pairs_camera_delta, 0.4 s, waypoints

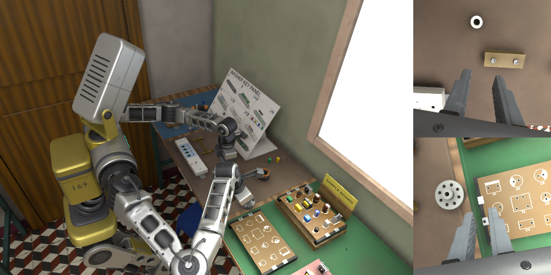R 139 221 982, 38 57 73, 44 58 -69, 17. L 79 123 1190, 1 78 62, 31 59 -75, 28. Base. Camera 932, 0 -77 -64

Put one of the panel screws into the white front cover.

R: position x=+0 y=-1 z=+0 | L: position x=+17 y=+16 z=-4 rotation rx=+1.5 ry=-7.2 rz=-4.8 | base forward=+0 left=+0 turn_left=+0.0
